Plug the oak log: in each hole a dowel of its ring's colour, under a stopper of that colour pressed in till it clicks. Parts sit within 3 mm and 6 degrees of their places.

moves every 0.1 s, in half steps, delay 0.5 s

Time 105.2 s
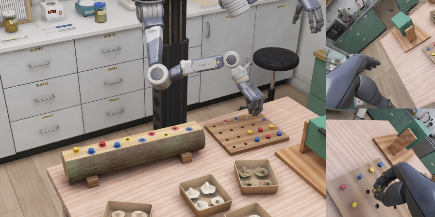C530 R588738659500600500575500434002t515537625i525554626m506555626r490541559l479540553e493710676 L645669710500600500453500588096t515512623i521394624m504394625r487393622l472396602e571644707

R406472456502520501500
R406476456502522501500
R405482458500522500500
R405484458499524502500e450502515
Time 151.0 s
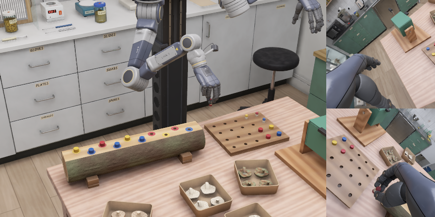C530 R540721647500600500554500416004t515537624i524558625m506554625r490542558l479541552e466717686 L644669710500600500453500588096t515512623i521394624m504394625r487393622l472396602e571644707

R412494440500524500500e473490503
R412496440499522502500e475488502
R413498439499518502500
R418498442499512502500
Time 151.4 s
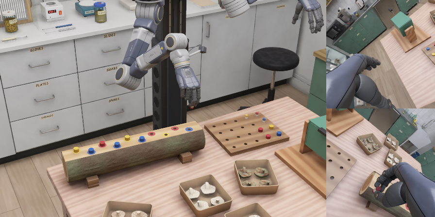C530 R520717633500600500535500406004t515537624i524558625m506554625r490542558l479541552e459716688 L644669710500600500453500588096t515512623i521394624m504394625r487393622l472396602e571644707

R427498450500508500500
R445498463500506500500
R464498477
R484500491
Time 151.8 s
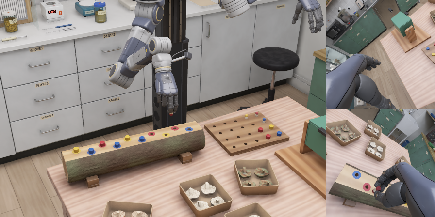C530 R501717618500600500519500402004t515537624i524558625m506554625r490542558l479541552e453714689 L644669710500600500453500588096t515512623i521394624m504394625r487393622l472396602e571644707

R496502499
hold
R502500504
hold
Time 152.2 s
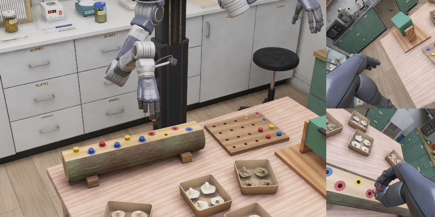C530 R487717609500600501515501401004t515537624i524558625m506554625r490542558l479541552e450711688 L644669710500600500453500588096t515512623i521394624m504394625r487393622l472396602e571644707

hold
hold
hold
hold
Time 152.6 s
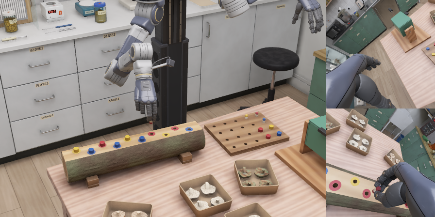C530 R487717609500600500514500401004t515537624i524558625m506554625r490542558l479541552e450712688 L644669710500600500453500588096t515512623i521394624m504394625r487393622l472396602e571644707

R503498505
Rt501505499i499494498r500501499
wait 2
R502518501
R503536500e500512516
R501538498
R500532500
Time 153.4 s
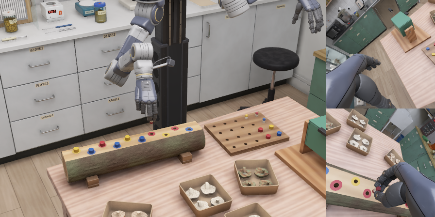C530 R487717609500600500515500401004t515537624i524557625m506554625r490542558l479541552e450712689 L644669710500600500453500588096t515512623i521394624m504394625r487393622l472396602e571644707

R502526504
R502520504
R500516503
R500512503
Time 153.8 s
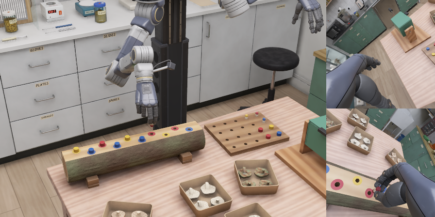C530 R487723609500600500514501401004t515537624i524557625m506554625r490542557l479541552e450714691 L644669710500600500453500588096t515512623i521394624m504394625r487393622l472396602e571644707

R500506503
hold
hold
hold
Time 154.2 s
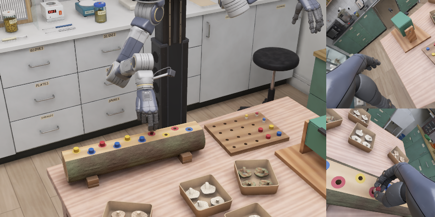C530 R488728609500600500515500401004t515537624i524557625m506554625r490542557l479541552e451716694 L644669710500600500453500588096t515512623i521394624m504394625r488393622l472396602e571644707

R500504503
R500510503t501505499i499496499
R502508504t500502500i500499500m500499500
R502502504t500499500i500501500m500501500
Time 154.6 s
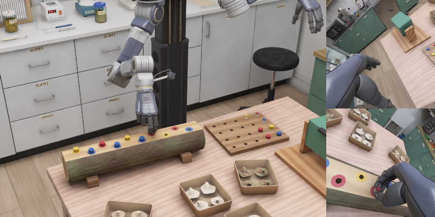C530 R487730609500600500514500401004t515537624i524557625m506554625r490542557l479541552e452717694 L644669710500600500453500588096t515512623i521394624m504394625r488393622l472396602e571644707

R503498503t500498500i500502500m500502500
R503492503t500497500i500503500m500504500
R505476504t500497500i500503500
R510462506m500503500
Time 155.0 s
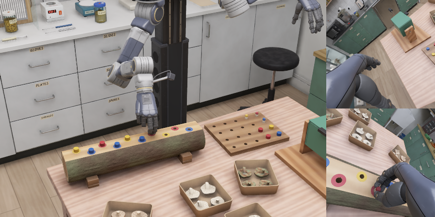C530 R487731609500600500514500401004t515537624i524557625m506554625r490542557l479541552e452718695 L644669710500600500453500588096t515512623i521394624m504394625r487393622l472396602e571644707

R537462516500498500500t500495500i500505500m500508500r500500502l500499502
R567468526500496500500t500495500r500500504
R586480532499494502500l500499505e521494476
R595492537500490500500r500500503e524496478
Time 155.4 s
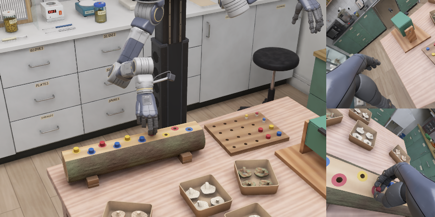C530 R488731609500600500515500401010t515534625i524560626m506557625r490542557l479541552e452717694 L644669710500600500453500588096t515512623i521394624m504394625r488393622l472396602e571644707

R597498538500486500500r500497504l501500504e530498481
R597498538500484500500r500498504e534498479
R598498537500482500500r500499503e534496476
R598500537500480500500e535492475
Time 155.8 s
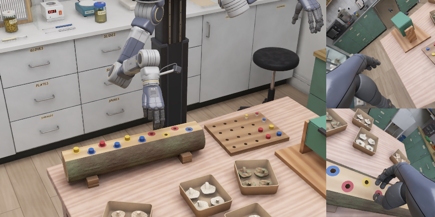C530 R498723612500600500517500401021t515529625i524565626m506565625r490542560l478540554e455715689 L644669710500600500453500588096t515512623i521394624m504394625r488393622l472396602e571644707

R596502535501478498500e536492476
R596502535501476498500e539492476
R597504538498476499500e541490477
R597506538498476499500
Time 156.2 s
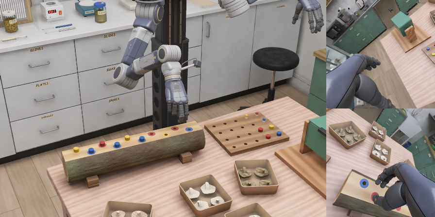C530 R520723620499600500527500404023t515528624i524566626m506566625r490540565l479539559e462714685 L644669710500600500453500588096t515512623i521394624m504394625r488393622l472396602e571644707

R595508537500476500500
R595510537500478500500
R596512535498478499500
R593514535498478499500e551484486
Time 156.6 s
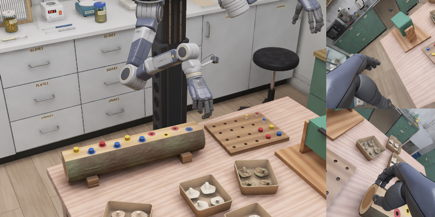C530 R541724627500600500544500410023t515528624i524566626m506566625r490540566l479540559e470712679 L644669710500600500453500588096t515512623i521394624m504394625r487393622l472396602e571644707

R593520535501480498500e553482487
R592526534501484498500e556486493
R588536533498486499500e557492501
R580544532498490499500e553496506
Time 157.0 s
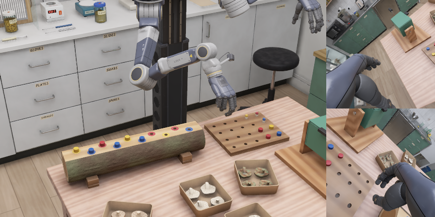C530 R563726635499600500559500419023t515528624i524566626m506566625r490540566l479540559e482710676 L644669710500600500453500588096t515512623i521394624m504394625r487393622l472396602e571644707

R564554526498494499500
R545560518498496499500
R523552510
R506536505
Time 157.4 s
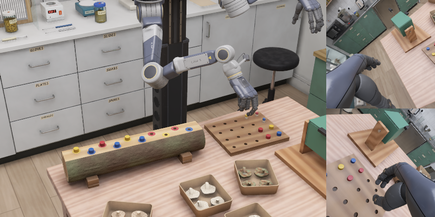C530 R584732642499600500570501428023t515528624i524566626m506566625r490540566l479540559e494707674 L645669710500600500453500588096t515512623i521394624m504394625r488393622l472396602e571644707

R499518502
R497504500
hold
hold
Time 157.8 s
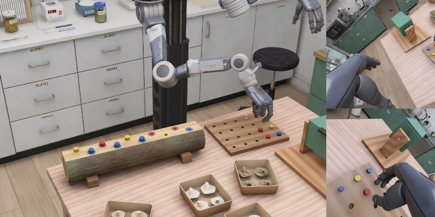C530 R597744647499600500573500432023t515528624i524566626m506566625r490540566l479540559e502708677 L645669710500600500453500588096t515512623i521394624m504394625r487393622l472396602e571644707

hold
hold
hold
R496500502
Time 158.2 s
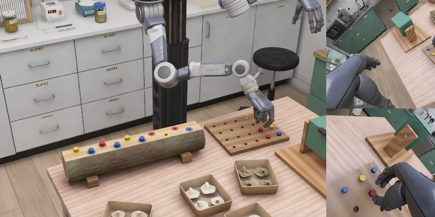C530 R598747647500600500573500432023t515528624i524566626m506566625r490540566l479540559e501709677 L645669710500600500453500588096t515512623i521394624m504394625r487393622l472396602e571644708

hold
R497498500
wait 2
R500516503
R500534503t500505500i500495500m500496500
R500534503i500494500m500495500
R499526502t500505500i500494500m500495500
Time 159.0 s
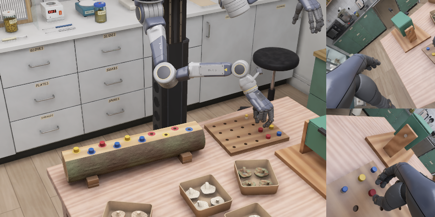C530 R597747647500600500573500432023t515528624i524566626m506566625r490540566l479540559e501709678 L645669710500600500453500588096t515512623i521394624m504394625r487393622l472396602e571644708

R497514503t500505500i500494500m500495500
Rt500500499i500494500m500495500
Rt501504499i499498499m500498499
Rt501509497i498497498m500498498r500500498l500500499
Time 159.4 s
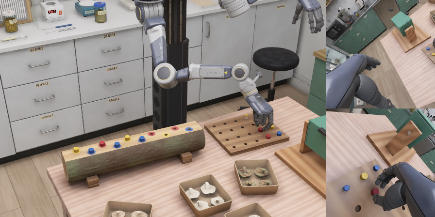C530 R598753647500600500573500432016t515531625i524562626m506563625r490540566l479540559e501711679 L645669710500600500453500588096t515512623i521394624m504394625r487393622l472396602e571644708

Rt501511497r500500497l500500497
R499496502t501509498
R500484500m500496499r500500497l500500498
R500468500t501507498r500500497l500500498
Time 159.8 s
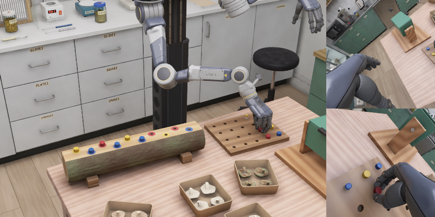C530 R597755647500600499573500432012t515531625i524557626m507559626r490540566l479540559e501711680 L645669710500600500453500588096t515512623i521394624m504394625r487393622l472396602e571644708

R497444500l501501498e500478482
R490422499i500496499m499496498r500500497l501501498
R470412492500502500500
R448414484500504500500r499501498l500501498
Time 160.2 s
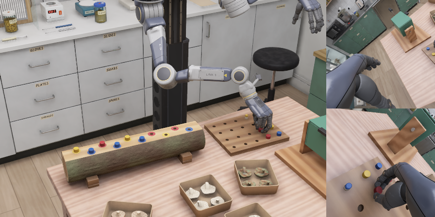C530 R598754647500600500573500432012t515533624i524559626m507561625r490540562l479540556e501711679 L645669710500600500453500588096t515512623i521394624m504394625r487393622l472396602e571644707

R426426476500508500500
R413442470502514501500e449496485
R405456469502516501500r500502499e444500491
R402464466500518500500e445506500
